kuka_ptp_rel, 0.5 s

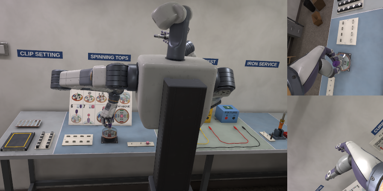R joints 51 16 -27 126 11 -66 119, 570 -32 1431, 50 86 11, 86 -51 8, 96, tips 15 -12 123, 21 106 124, 4 106 125, -13 107 122, -28 104 102. L joints 67 52 -93 113 72 -92 -165, 422 244 917, 24 -27 -93, 62 -69 36, 26, tips 15 -26 124, 24 -67 125, 6 -68 125, -10 -41 59, -22 -41 53. Torso joints 808. Base. Camera -884 260 1594, 92 -14 -35, -13 -99 8

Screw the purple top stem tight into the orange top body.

L: PTP_REL {A1 -4.55, A2 0.26, A3 7.40, A4 -3.54, A5 8.49, A6 3.19, A7 38.07}
L: GRIP(27.5)
L: SET_index({index_x 0.2, index_y -1.0, index_z -0.1})
L: SET_ring({ring_x 0.1, ring_y 0.1, ring_z 1.2})
L: SET_little({little_x 0.1, little_y 0.6, little_z 4.1})
